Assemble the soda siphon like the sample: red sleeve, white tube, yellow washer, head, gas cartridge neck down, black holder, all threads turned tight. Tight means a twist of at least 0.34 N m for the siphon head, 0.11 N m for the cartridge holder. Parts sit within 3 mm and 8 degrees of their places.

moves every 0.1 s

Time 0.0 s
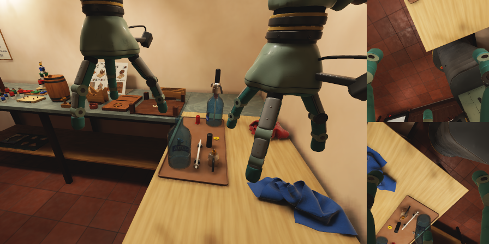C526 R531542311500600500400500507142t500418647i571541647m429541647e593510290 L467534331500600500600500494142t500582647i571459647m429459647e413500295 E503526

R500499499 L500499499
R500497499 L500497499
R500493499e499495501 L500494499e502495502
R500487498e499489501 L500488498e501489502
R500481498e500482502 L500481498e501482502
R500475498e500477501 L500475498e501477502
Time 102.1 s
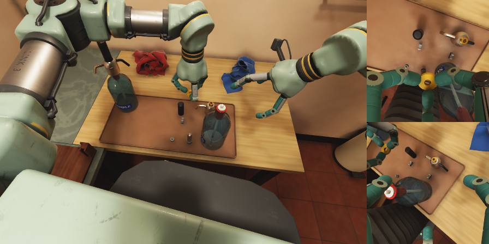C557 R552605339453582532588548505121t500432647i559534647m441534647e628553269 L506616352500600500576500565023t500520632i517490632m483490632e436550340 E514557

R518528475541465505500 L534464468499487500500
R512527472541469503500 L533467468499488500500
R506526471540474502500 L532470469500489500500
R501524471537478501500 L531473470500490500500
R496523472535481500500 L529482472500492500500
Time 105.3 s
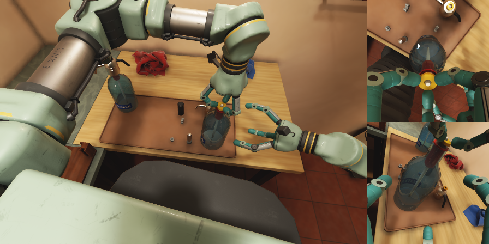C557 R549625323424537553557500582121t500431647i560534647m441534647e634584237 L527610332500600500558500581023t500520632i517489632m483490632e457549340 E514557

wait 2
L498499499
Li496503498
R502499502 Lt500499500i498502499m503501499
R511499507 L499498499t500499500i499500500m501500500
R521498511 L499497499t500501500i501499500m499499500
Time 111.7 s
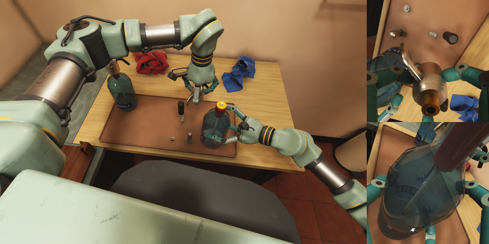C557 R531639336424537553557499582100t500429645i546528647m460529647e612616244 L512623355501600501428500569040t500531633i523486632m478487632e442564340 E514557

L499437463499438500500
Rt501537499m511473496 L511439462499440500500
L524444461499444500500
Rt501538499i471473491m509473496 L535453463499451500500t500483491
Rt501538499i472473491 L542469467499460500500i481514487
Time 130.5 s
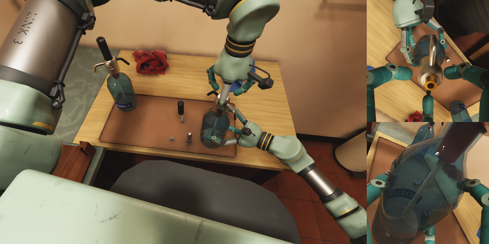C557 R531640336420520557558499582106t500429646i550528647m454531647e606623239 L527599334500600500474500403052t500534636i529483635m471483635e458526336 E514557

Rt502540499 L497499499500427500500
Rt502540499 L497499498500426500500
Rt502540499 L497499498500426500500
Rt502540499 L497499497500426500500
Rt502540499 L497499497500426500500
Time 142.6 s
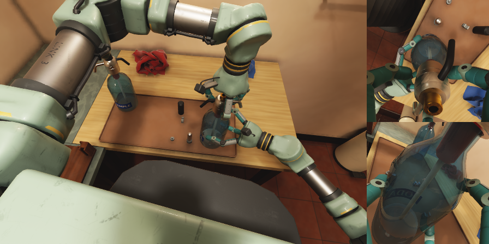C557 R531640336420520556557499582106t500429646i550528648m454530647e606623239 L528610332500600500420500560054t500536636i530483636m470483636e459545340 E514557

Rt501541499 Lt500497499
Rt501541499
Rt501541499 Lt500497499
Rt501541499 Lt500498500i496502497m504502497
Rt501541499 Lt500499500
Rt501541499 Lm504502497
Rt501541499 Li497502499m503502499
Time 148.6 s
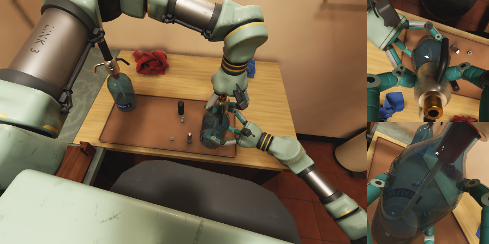C557 R531640336421520558559498581106t500428646i549528647m454530647e606623238 L528612334500600501423501437038t500534635i517484632m478491632e460533338 E514557

Rt501542499 Li485523483m526506483
Rt501542499
Rt501542499
Rt501542499 Lt500487494i487514489m516507489
Rt501542499 L497498495t500497499i497504498m504502498
Rt501542499 L496498494t500501500i501500500m499500500
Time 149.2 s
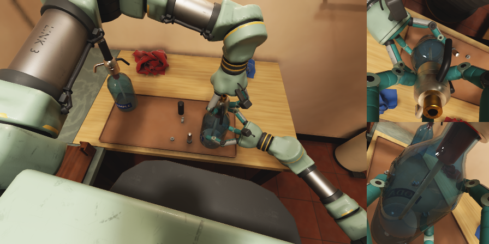C557 R531640336421520558558498581106t500428646i549528648m453529647e606623238 L528611334500600500429501430038t500534635i519485633m480489632e460533338 E514557

Rt501542499 L496497494t500503503i502499500m498499500
Rt501542498 L497494496t500504504i503499500m498499500
Rt501542498 L498484497t500502503
Rt501542499 L498470498500499500500t500499499
Rt501542499 L498452498500495500500t500496495m502502498
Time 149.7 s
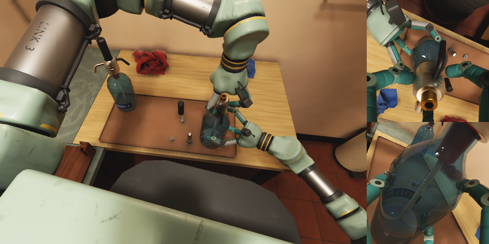C557 R531640336420520557558498581106t500428646i549528648m453529647e606622238 L527607333500600500429500430048t500537638i523482633m474486634e459530337 E514557

Rt501542499 L499438499501489500500t500496496i499502499
Rt501542499 L498430500500480500500i502500499m500499498
Rt501542499 L497428502500471500500t500498499i504500500m496497500
Rt501542499 L496427505500464500500i505500500
Rt501542499 L494428508500458500500t500499499m497498501
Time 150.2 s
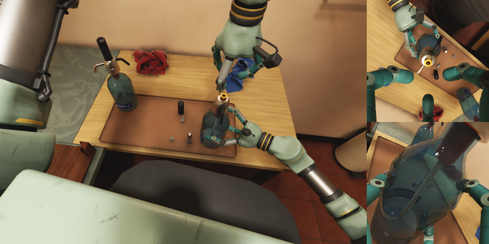C557 R531640336421520557558497581106t500428646i548528648m453529647e606622238 L526580334500600501453500412046t500532633i526483633m474485632e456513332 E514557

Rt501542498 L492428513500454500500i502501500
Rt501542498m508475497 L488434519500452500500
Rt501542499i479472494 L481449527500454500500
Rt501542499 L474473531499456500500
Rt501542499 L471506529500455500500
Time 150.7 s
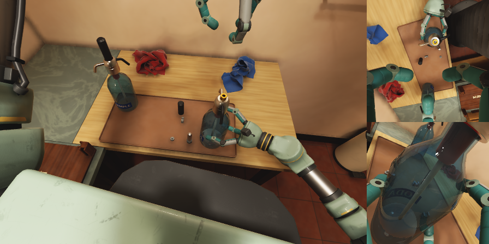C557 R531640336421520557558498581106t500428646i548528648m453529647e606623239 L521556343500600500518500402047t500532633i527484633m473485632e453501325 E514557

Rt501542498 L471535522500451500500
Rt501542498 L476554511500448500500
Rt501542498 L480562502500446500500
Rt501542499 L484563495500445500500
Rt501542499 L486563492500445500500
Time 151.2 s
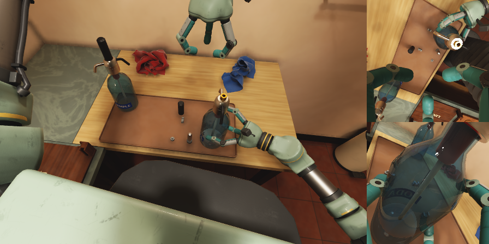C557 R531640336421520557558498581106t500428645i549528648m453529647e607622238 L512576348500600500580500440047t500532633i528484633m473485632e443513332 E514557

Rt501543498 L487562489500445500500e486545517
Rt501543498 L488563486500445500500
Rt501542498 L489564483500445500500
Rt501542498 L491565481500445500500
Rt501543498 L491566478500447500500
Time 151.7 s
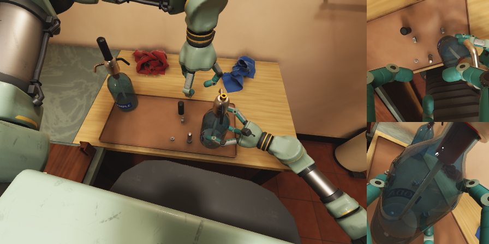C557 R531640336421520557558498581106t500428645i549528648m453529647e607622238 L507600344500600500600500508047t500532633i528484633m473485632e438532339 E514557

Rt501543499 L492567477500449500500
Rt501543499 L493567475500452500500
Rt501543498 L494566475500456500500
Rt501543498 L495564475500462500500
Rt501543498 L496559478500469500500
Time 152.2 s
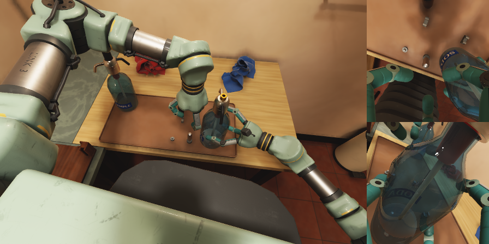C557 R531640336421520557558497581106t500428645i549528648m453529647e607622238 L504632333500600499567501574047t500532633i528484633m473485632e437555341 E514557

Rt501543498 L497549484500479500500
Rt501543498 L498537491501487500500
Rt501543498 L499521496
Rt501543498
Rt501543498
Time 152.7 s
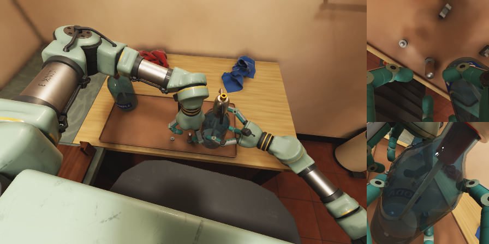C557 R531640336421520557558497581106t500428645i549528648m453529647e607622238 L503647329500600500551500586047t500532633i528484633m473485632e437567340 E514557

Rt501543498
Rt501543498
Rt501543498
Rt501543498
Rt501543498
Rt501543498 L500499499
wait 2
L500507500500500499500t500496500i496502500m504502500
L500515501
L500523501i496503500m504502500
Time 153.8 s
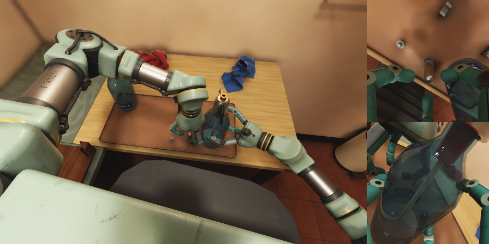C557 R531640336421520557558497581106t500428645i549528648m453529647e607622238 L504650330500600500551500586041t500529633i525486633m476486632e437569339 E514557

L500525501t500494500i496503500m504502500
L500524500t500494500i496503500m504502500
L500521499i495502500m504502500
L499514499t500497500i495502500m504502500
Lt500497500i495502500m504502500
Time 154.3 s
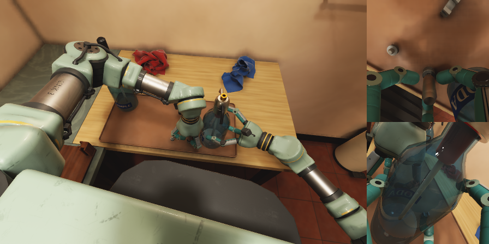C557 R531640336421520557558498581106t500428645i549528648m453529647e607622238 L504659330501600500551499586028t500522633i518489633m481489632e438575338 E514557

Lt500497500i496503500m504503500
Lt500496500i496503500m504503500
Lt500496500i496503500m504503500
Lt500496500i495503500m504502500
Lt500496500i495503500m504502500
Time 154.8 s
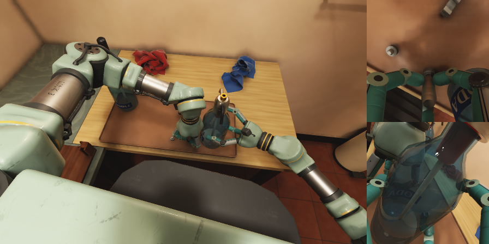C557 R531640336421520557558497581106t500428645i549528648m453529647e607622238 L504659330501600500551499586016t500517633i513493633m486492633e438576338 E514557

Lt500500499i499500500m505502500
Lt500495496i493504494m507504495
Lt500490493i486508488m513508489
Lt500489493i485508488m513508488
Lt500491494i487507490m512507490
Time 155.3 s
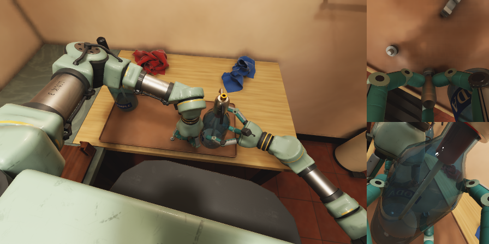C557 R531640336421520557558497581106t500428645i548528648m453529647e607622238 L504659330501600500551499586012t500516632i512494632m489493632e438576338 E514557

L500493499m511507491
L500481499
L500465500500499500500t500491495
L500449500500497500500
L501439500500494501500
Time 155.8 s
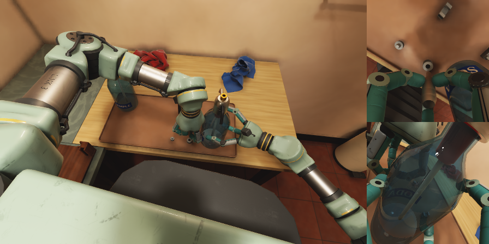C557 R531640336421520557558498581106t500428645i549528648m453529647e607622238 L504650330501600500550499587012t500516632i512494632m489493632e437570339 E514557

L502433499499493501500
L504431499499492501500t500491494i486508489m512508490
L505431500499491501500t500490493i485508488m513508489
L507431500500490501500
L509431500500489501500
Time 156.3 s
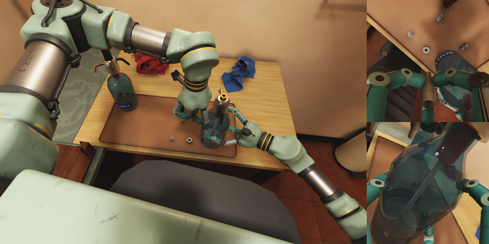C557 R531640336421520557558497581106t500428645i549528648m453529647e607622238 L506619330500600500538500593012t500515632i512494632m489493632e437552341 E514557

L513432500500490500500
L516432501499490500500
L522434502499490500500
L529436503499491501500
L536449503500492501500
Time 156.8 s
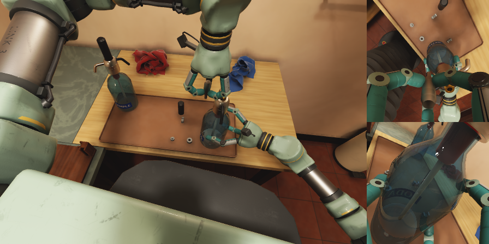C557 R531640336421521557558497581106t500428645i549528648m453529647e607622238 L514594331500600499525501597012t500515632i512494632m489493632e444534339 E514557

L542467504500494501500
L538489503500495500500
L525509503
L511516501
L502513500
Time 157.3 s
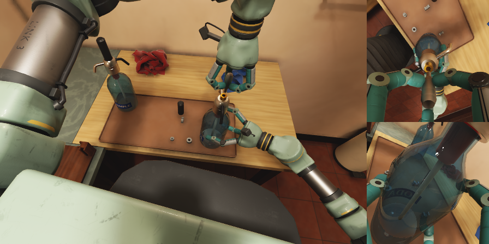C557 R531640336420520557558498581106t500428645i549528648m453529647e606622238 L527590333499600499518502598012t500515632i512494632m489493632e457531338 E514557

hold
hold
hold
hold
L498500499502500498500
L496502498505500494500
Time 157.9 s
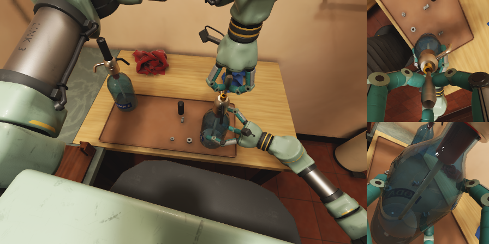C557 R531640336421520557558498581106t500428645i549528648m453529647e606622238 L527591333500600500519500598012t500515632i512494632m489493632e457532338 E514557

L495503497509500491500
L494505496511500489500
L496505497510500490500
L497504497507500493500
L498502498
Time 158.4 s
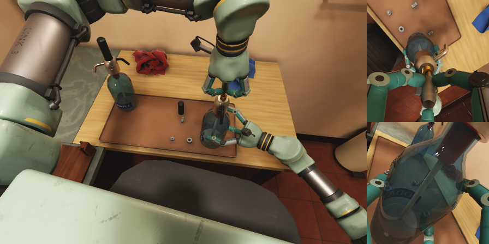C557 R531640336421520557558497581106t500428645i549528648m453529647e607622238 L526593332513598513517485597012t500515632i512494632m489493632e450535339 E514557

L498501498t500490494m513509489
L498501498499500500500
L498502497499500501500
L498502498497500503500
L499502499495500505500t500492496i486507490m511508491
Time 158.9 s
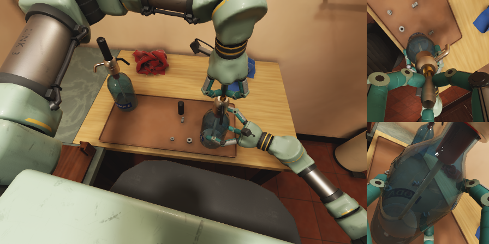C557 R531640336421520557558497581106t500428645i549528648m453529647e607622238 L526594332512599512518486597012t500516632i512494632m489493632e450536340 E514557

L500502500493500507500t500491495i486507489m512509490
L501501501492500508500t500490494i484508488m514510488
L501501502492500508500t500488492i483509486m516510486
Rt501543498i480473494m509474497 L501501502493500506500t500487492i482509485m516511485
L501501501495500504500t500491494i486507489m512508489
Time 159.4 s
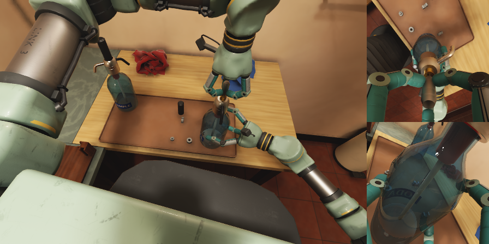C557 R531640336421520557558497581106t500428645i549528648m453529647e606622238 L526595332501600500518499598012t500516632i512494632m488494632e455535339 E514557

L500501501t500492495i487507490m511508490
L500502500
L499502499
L499503499
L499503499
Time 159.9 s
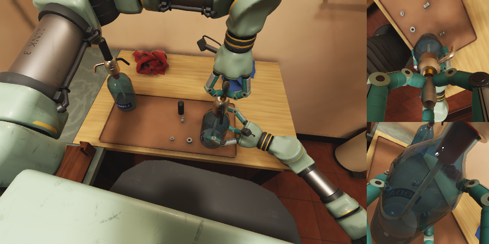C557 R531640336421520557558497581106t500428645i549528648m453529647e607622238 L526596333500600499518501598012t500516632i512494632m488494631e456536339 E514557

L499504499t500491495i486507490m512508490
L499503500t500489494i484508488m514509489
Lt500488493i483509486m515510487
Lt500487492i482509485m516511486
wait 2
L499501500t500494497i490505494m509506494
Lt500501500i499500500m501500500
L499500500t500502500i501499500m499499500
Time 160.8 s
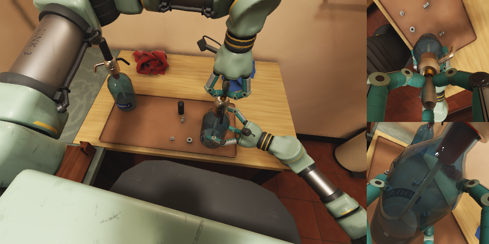C557 R531640336421521557558497581106t500428645i549528648m453529647e607622239 L527596333500600499518501598013t500517632i512494632m488493631e456536339 E514557

L499500500t500503500i502499500m498499500
L499499500t500504500i503498500m497498500
L499496500t500508500i509495500m492496500
L499488499t500513502i514491500m486492500
L499478499t500510501i512493501m488493501
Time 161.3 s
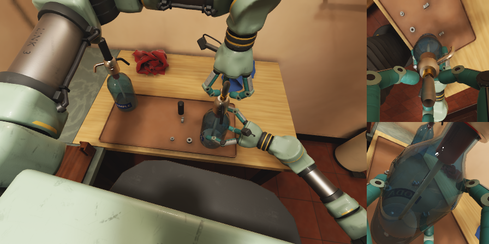C557 R531640336421520557558498581106t500428645i549528648m453529647e606622238 L527595333500600499518501598031t500525632i520489632m481489631e456535339 E514557

L499466499
L496460499500499500500t500502500
L482468496500498500500t500501500
L465483493500496500500
L451504494500494500500
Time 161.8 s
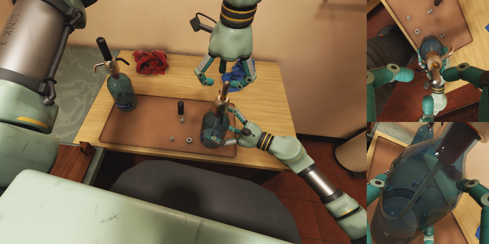C557 R531640336421520557558498581106t500428645i549528648m453529647e606622238 L520583332500600499516501599047t500532633i527485633m473485632e451527337 E514557

L444521498500493500500
L445534505500491500500
L450542512500490501500
L458547520500489501500
L466550525500489501500
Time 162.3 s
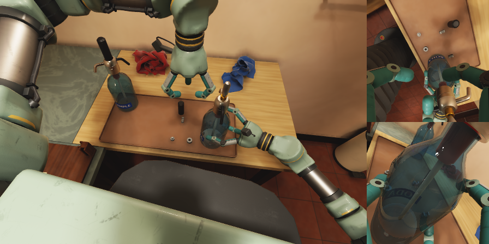C557 R531640336421521557558497581106t500428645i549528648m453529647e607622238 L500599337500600499502501600047t500532633i527485633m473485632e431537339 E514557

L474551531500489500500
L480552534500489500500
L487552538501489500500
L492552539501489500500
L498551541501490500500
